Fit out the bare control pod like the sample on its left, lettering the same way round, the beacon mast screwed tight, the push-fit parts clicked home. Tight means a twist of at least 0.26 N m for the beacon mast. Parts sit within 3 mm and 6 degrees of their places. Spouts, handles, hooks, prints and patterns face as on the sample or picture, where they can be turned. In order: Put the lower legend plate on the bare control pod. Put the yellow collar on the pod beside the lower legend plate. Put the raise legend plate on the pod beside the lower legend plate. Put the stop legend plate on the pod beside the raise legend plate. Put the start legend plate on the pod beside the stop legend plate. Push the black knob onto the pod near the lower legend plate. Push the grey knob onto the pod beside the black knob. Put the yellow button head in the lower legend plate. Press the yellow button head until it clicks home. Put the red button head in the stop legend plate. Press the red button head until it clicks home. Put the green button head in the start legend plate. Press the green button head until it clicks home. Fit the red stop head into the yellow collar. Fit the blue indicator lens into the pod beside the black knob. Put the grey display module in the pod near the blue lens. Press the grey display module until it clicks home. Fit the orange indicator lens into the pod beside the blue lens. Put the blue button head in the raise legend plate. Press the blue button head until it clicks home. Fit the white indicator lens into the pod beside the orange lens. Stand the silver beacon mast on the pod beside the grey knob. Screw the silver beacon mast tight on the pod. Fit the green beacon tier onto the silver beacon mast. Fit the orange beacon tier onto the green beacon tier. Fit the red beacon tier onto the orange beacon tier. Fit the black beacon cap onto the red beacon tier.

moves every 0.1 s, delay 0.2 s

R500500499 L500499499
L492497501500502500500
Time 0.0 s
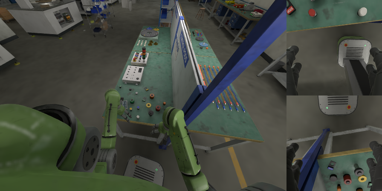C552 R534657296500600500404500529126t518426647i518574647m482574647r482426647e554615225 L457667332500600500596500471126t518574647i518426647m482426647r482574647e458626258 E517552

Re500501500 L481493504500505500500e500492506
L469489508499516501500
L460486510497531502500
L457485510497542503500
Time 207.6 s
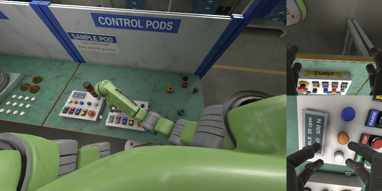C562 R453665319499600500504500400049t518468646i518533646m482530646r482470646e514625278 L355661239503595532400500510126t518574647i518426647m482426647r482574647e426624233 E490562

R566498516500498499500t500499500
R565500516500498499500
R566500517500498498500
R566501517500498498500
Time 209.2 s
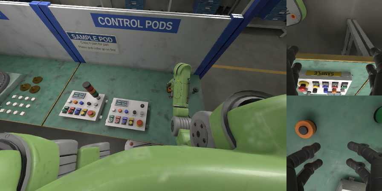C562 R559664348499600500516500401049t518467646i518532646m482532646r482468647e550623273 L355661239503595532400500510126t518574647i518426647m482426647r482574647e425624233 E490562

R567501517500498499500
R567501517500498499500
R567501517501498498500
R565503516501498499500
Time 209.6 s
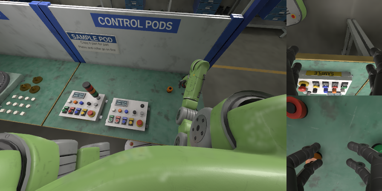C562 R586665355499600499520499402049t518467646i518532646m482532646r482468647e558620284 L355661239503595532400500510126t518574647i518426647m482426647r482574647e425624233 E490562

R560505515
R548506512
R533507508
R517505503
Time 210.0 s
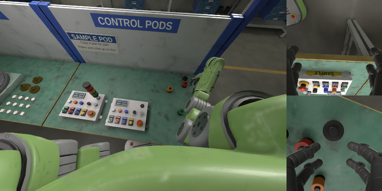C562 R611666361499600499521499402049t518467646i518532646m482532646r482468647e571615296 L355661239503595532400500510126t518574647i518426647m482426647r482574647e424624233 E490562

hold
hold
hold
hold
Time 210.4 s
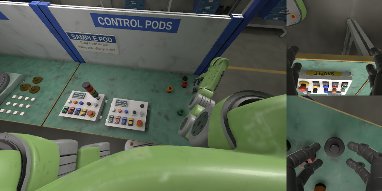C562 R617668363499600499521500402049t518467646i518532646m482532646r482468647e576613299 L355661238503595532400500510126t518574647i518426647m482426647r482574647e424624233 E490562

hold
R500500500
hold
R499500499
hold
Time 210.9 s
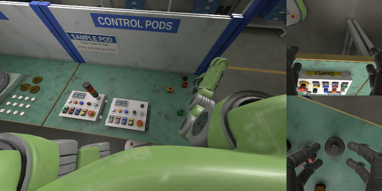C562 R617668363500600500521500402049t518467646i518532646m482532646r482468647e576613299 L355661239503595532400500510126t518574647i518426647m482426647r482574647e424624233 E490562

hold
hold
R501508499
R502516498
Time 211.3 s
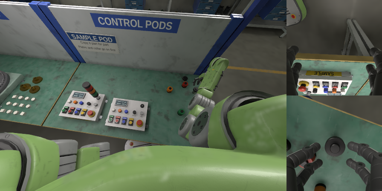C562 R617668363500600500521500402049t518467646i518532646m482532646r482468647e575613299 L355661239503595532400500510126t518574647i518426647m482426647r482574647e425624233 E490562

R502520498
R502516499501500499500
R501510498
hold
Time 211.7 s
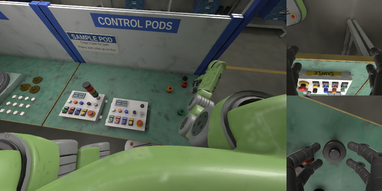C562 R617675363500600499522499402049t518467646i518532646m482532646r482468647e576615299 L355661239503595532400500510126t518574647i518426647m482426647r482574647e424624233 E490562

hold
hold
hold
Rt500502500i500498500m500498500r500503500
Rt500508500i500492500m500492500r500508500
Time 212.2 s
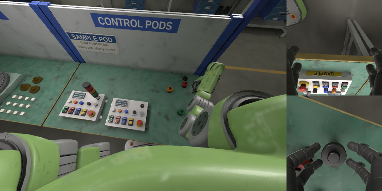C562 R618677363500600500521500402049t518467646i518532646m482532646r482468647e575616298 L355661239503595532400500510126t518574647i518426647m482426647r482574647e425624233 E490562

Rt500511500i500489500m500489500r500512500
Rt500508500i500492500m500493500r500507500
Rt500507498i500488497m500488497r500513496
Rt500519492i500471488m500471488r500529487
Rt500530485i500457476m500457476r500543475
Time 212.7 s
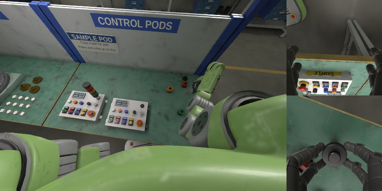C562 R617677363500600500521500402033t518476647i518525647m482524647r482476647e575616298 L355661239503595532400500510126t518574647i518426647m482426647r482574647e424624233 E490562

Rt500531484i500457474m500457474r500544473
R499498499i500458475m500458475r500543474
R493491498t499529485
R483483495500498500500
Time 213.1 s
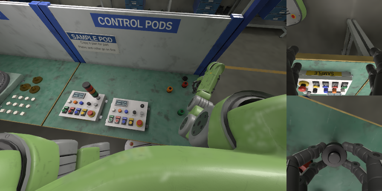C562 R617677363500600500521500402026t519479645i518521645m482521645r482479645e575616298 L355661239503595532400500510126t518574647i518426647m482426647r482574647e424624233 E490562

R466481491500493500500r500542475
R450484487500487500500
R441488484499478500500
R438491484499471501500
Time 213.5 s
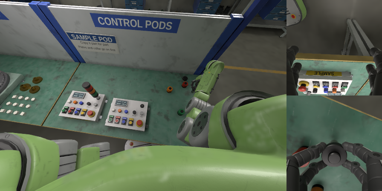C562 R610671361501600501525500403026t519479645i518521645m482521645r482479645e570617295 L354661238503595532400500510126t518574647i518426647m482426647r482574647e424624233 E490562

R437493484499467501500
R438495484499467501500
R438495484499466501500
R438494485499466501500
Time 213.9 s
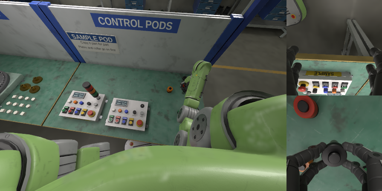C562 R586667355501600501559500419026t519479645i518521645m482521645r482479645e559619284 L355661239503595532400500510126t518574647i518426647m482426647r482574647e425624233 E490562

R437493485500466501500
R437493485500466501500
R438492484499466501500
R438492484499466501500
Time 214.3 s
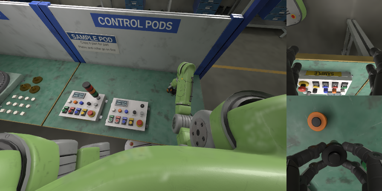C562 R560665349501600501589499455026t519479645i518521645m482521645r482479645e550619274 L355661239503595532400500510126t518574647i518426647m482426647r482574647e425624233 E490562

R439492482499466501500
R440492479499466501500
R441492476499466501500
R443492472500467501500
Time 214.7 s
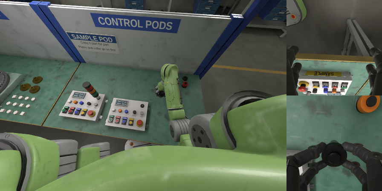C562 R535661342501600500600499502026t519479645i518521645m482521645r482479645e546617268 L355661239503595532400500510126t518574647i518426647m482426647r482574647e425624233 E490562

R446493469500473501500
R451495468499480501500
R463500474499489501500
R476504483499495501500
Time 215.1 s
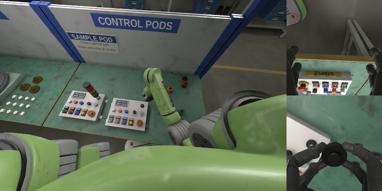C562 R511658331501600501589498545026t519479645i518521645m482521645r482479645e544614264 L355661239503595532400500510126t518574647i518426647m482426647r482574647e425624233 E490562

R488505491
hold
hold
R501499500500500501500
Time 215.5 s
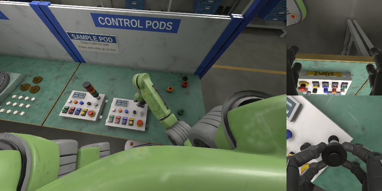C562 R500659324501600500584499554026t519479645i518521645m482521645r482479645e543615263 L355661239503595532400500510126t518574647i518426647m482426647r482574647e425624233 E490562

hold
R501500500
R502504501
R502507502
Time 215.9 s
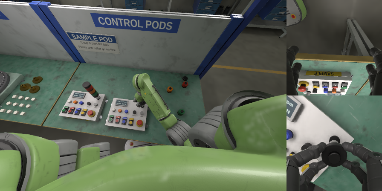C562 R499659323500600500584500554026t519479645i518521645m482521645r482479645e543615263 L355661239503595532400500510126t518574647i518426647m482426647r482574647e425624233 E490562

R502507501t499528486i501458475m501458475r501542475
R501504500500500501500i501458475m501458475r501542475
R501504499i501458475m501458475r501542475
R501503499i501458475m501458475r501542475
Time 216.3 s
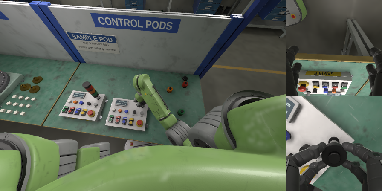C562 R499661324500600500584500554026t519479645i518521645m482521645r482479645e543616263 L355661239503595532400500510126t518574647i518426647m482426647r482574647e425624233 E490562

R501502500i501458475m501458475r501542475
Ri501459475m501459475r501542475
Ri501459475m501459475r501542475
Ri502459476m502459475r502542475
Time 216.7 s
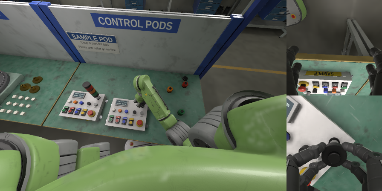C562 R499662324500600500584500554026t519479645i518521645m482521645r482479645e544617263 L355661239503595532400500510126t518574647i518426647m482426647r482574647e425624233 E490562

R501500500500503500500i502459476m502459475r502542475
R501500500500514500500i502459476m502459475r502543475
R501501500500527500500i502459476m502459475r502542475
R501501500500542500500i502459476m502459475r502542475 L501499500
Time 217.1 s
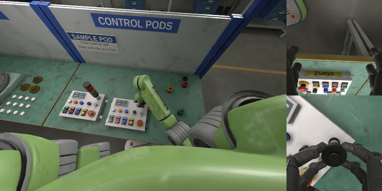C562 R499662324500600500586500551026t519479645i518521645m482520645r482479645e543617263 L355661239503595532400500510126t518574647i518426647m482426647r482574647e425624233 E490562

R501500500500552500500i502459476m502459475r502542475
R501500500499557501500i502459476m502459475r502542475
R501500500500557501500i502459476m502459475r502542475
R501500500500557500500i502459476m502459475r502542475e499506502
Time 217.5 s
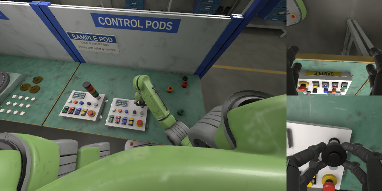C562 R499662324500600500600500491026t519479645i518521645m482520645r482479645e543620264 L355661239503595532400500510126t518574647i518426647m482426647r482574647e425624233 E490562

R501500500500557500500i502459476m502459475r502543475e499501501
R501500500499557500500i502459476m502459475r502542475e500499501
R502500500500557500500i502459476m502459475r502542475e500500500
R502500500500557500500i502459476m502459475r502542475e500501500
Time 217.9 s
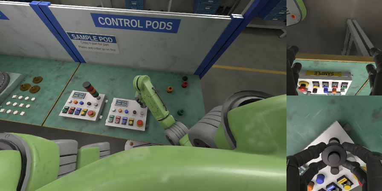C562 R499663324500600500562500421026t519479645i518521645m482520645r482479645e543622264 L355661239503595532400500510126t518574647i518426647m482426647r482574647e425624233 E490562

R502500500500557500500i502459476m502459475r502542475e500500500
R502500500500558501500i502459476m502459475r502542475e500499500
R502500500500558500500i502459476m502459475r502542475
R502500500500557500500i502459476m502459475r502542475e500502500
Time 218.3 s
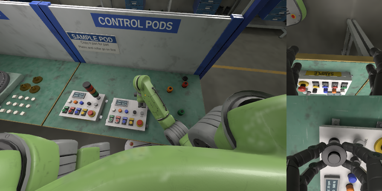C562 R499663324500600500485500401026t519479645i518521645m482521645r482479645e543622264 L355661239503595532400500510126t518574647i518426647m482426647r482574647e425624233 E490562

R502500500500557500500i502459476m502459475r502542475e500500500
R502500500500557500500i502459476m502459475r502542475e501499499
R502500500500557500500i502459476m502459475r502542475e500500500
R502500500500557500500i502459476m502459475r502542475e500501500
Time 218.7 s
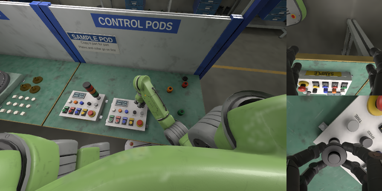C562 R499663324500600500418500443026t519479645i518521645m482521645r482479645e543623264 L355661239503595532400500510126t518574647i518426647m482426647r482574647e425625233 E490562

R502500500500558500500i502459476m502459475r502542475e500501500
R502500500500558500500i502459475m502459475r502542475e500500499
R502500500500557500500i502459475m502459475r502542475e500500499
R501500499500557500500i502459476m502459475r502542475e500501500
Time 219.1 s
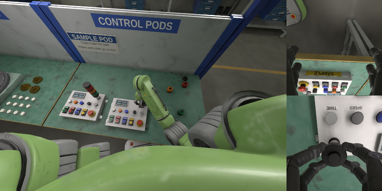C562 R499663324500600500402500522026t519479645i518521645m482521645r482479645e543623265 L355661239503595532400500510126t518574647i518426647m482426647r482574647e425624233 E490562

R501500499500557500500i503459476m502459475r503542475e500500499
R502500500500557500500i503459476m503459475r503542475
R501500500500557500500i503459476m503459475r503542475
R501500499500558500500i503459476m503459475r503542475
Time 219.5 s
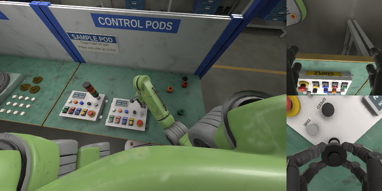C562 R499663324500600500449500586026t519479645i518521645m482521645r482479645e543623264 L355661239503595532400500510126t518574647i518426647m482426647r482574647e425625233 E490562

R501500499500554500500i503459476m503459475r503542475
R501500500500535500500i503459476m503459475r503542475
Ri503459476m503459475r503542475
Ri503459476m503459475r503542475
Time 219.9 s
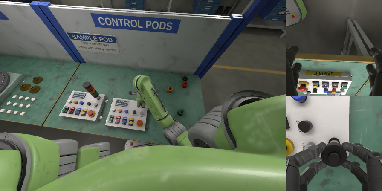C562 R499663324500600500524500597026t519479645i518521645m482520645r482479645e542627265 L355661239503595532400500510126t518574647i518426647m482426647r482574647e425625233 E490562

Rt498528486i503459476m503459475r503542475
R501500500500500500500t499522491i502467484m502467484r502534484
R501500500500502500500t500508497i501488496m501488496r501513496
Rt501500500i500500501m500500501r500500501
Rt500499500i500501500m500501500r500499500
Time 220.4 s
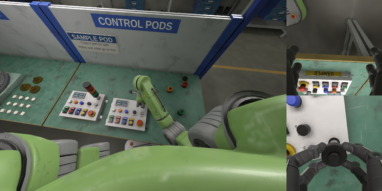C562 R499663324500600500529500596026t519479645i518521645m482521645r482479645e542628266 L355661239503595532400500510126t518574647i518426647m482426647r482574647e425625233 E490562

R501500500500496500500t500499500i500501500m500501500e501496498 Le500501500
R501500500500486500500t499499499i500501499m500501499r500499499
R501500500500475500500t499495500i500505500m500506500r500495500
R501500499500460501500t499493501i500507501m500508501r500493500
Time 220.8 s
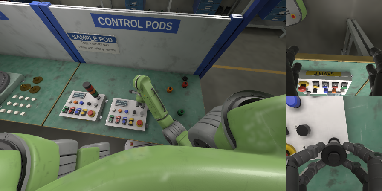C562 R499663324500600500528500596031t519476645i518524646m482523646r482476646e542627266 L355661239503595532400500510126t518574647i518426647m482426647r482574647e425625233 E490562

R501500499500447501500t499492501m500508501
R502500499500440500500t500497501m500504501
R501500499500439500500m500501500
R501499500500439500500
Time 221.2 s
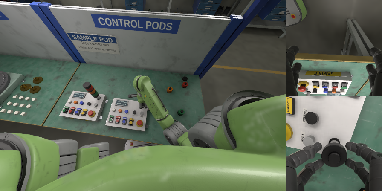C562 R499664324500600500475500597045t518469646i518530646m482530646r482470646e542625265 L355662239503595532400500510126t518574647i518426647m482426647r482574647e425625233 E490562

R501499500501439500500r500500501
R501500500500439500500
R501500499500439500500
R501499500500439500500
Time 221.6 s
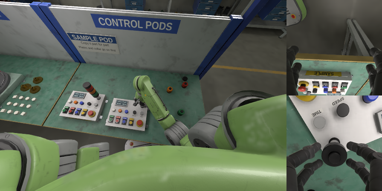C562 R499663324500600500410500543046t518469646i518531646m482531646r482468646e543621264 L355662239503595532400500510126t518574647i518426647m482426647r482574647e425625233 E490562

R501499500500439501500
R501499500500439501500
R501500499500439500500
R501500499501439500500
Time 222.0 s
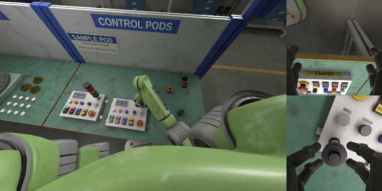C562 R499663324500600500409500458046t518469646i518531646m482531646r482469647e543617263 L355662239503595532400500510126t518574647i518426647m482426647r482574647e425625233 E490562

R501500499501439500500e501500499
R502499500500439500500
R501499500500439500500e500501500
R501500499500439500500e500502500
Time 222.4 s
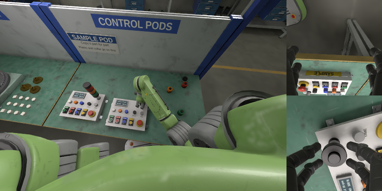C562 R499663324500600500474500404046t518469646i518531646m482531646r482469647e544614263 L355662239503595532400500510126t518574647i518426647m482426647r482574647e425625233 E490562

R501500499500439500500
R501499500500439501500e500498500
R501499500500439501500e500502500
R501500500501439500500e500503500
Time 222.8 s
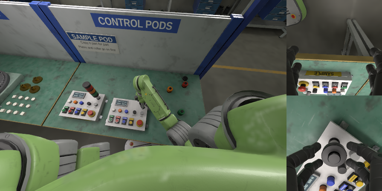C562 R499662324500600500557500418046t518469646i518531646m482531646r482469647e544613263 L355661239503595532400500510126t518574647i518426647m482426647r482574647e425624233 E490562

R501500500501439500500e500500500
R502500499500439500500e500500500
R502499499500439500500e500499500
R501499500500439500500e500499500
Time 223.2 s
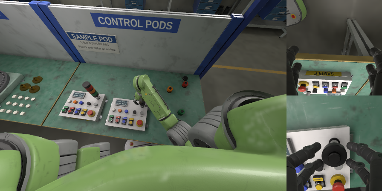C562 R499662324500600500600500491046t518469646i518531646m482531646r482469647e544613263 L355660239503595532400500510126t518574647i518426647m482426647r482574647e425624233 E490562

R501500500500443501500
R501500500500463501500
R501500499500485500500
hold
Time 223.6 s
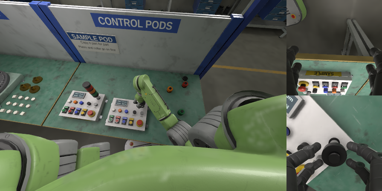C562 R499662324500600500572500570046t518469646i518531646m482531646r482469647e544613263 L355661239503595532400500510126t518574647i518426647m482426647r482574647e425624233 E490562

hold
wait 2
R502499500
hold
hold
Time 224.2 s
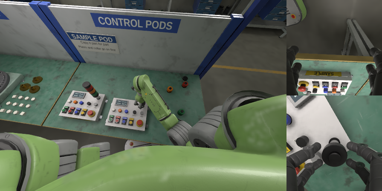C562 R499662324500600500562500578046t518469646i518531646m482531646r482469647e544612262 L355661239503595532400500510126t518574647i518426647m482426647r482574647e425624233 E490562

hold
Rt500505500i500495500m500495500r500506500
Rt500511500i500489500m500489500r500512499
Rt500503500i500499500m500498500r500502499
Rt500509497i500486496m500486496r500514495
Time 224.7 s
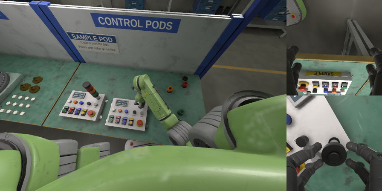C562 R499662324500600500562500578041t518472646i518528646m482529646r482472647e544612262 L355661239503595532400500510126t518574647i518426647m482426647r482574647e425624233 E490562

Rt500519493i500472489m500473489r500528489
Rt500529487i500459479m500461479r500540479
R501499500500507500500t500522491i500468485m500470486r500532486
R501499500500520500500t499524489i500464482m500467484r500535483
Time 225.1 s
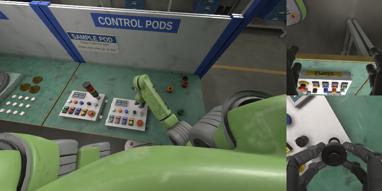C562 R499662324500600500562500578029t519478646i518523646m482521645r482478645e544612262 L355661239503595532400500510126t518574647i518426647m482426647r482574647e425624233 E490562

R501499500500535500500t499523490i500465483m500468485r500534484
R501499500500547500500t499521491i500468485m500471487r500531486
R502499500500553500500
R502499500500555500500t499524489i500464482m500467483r500535482
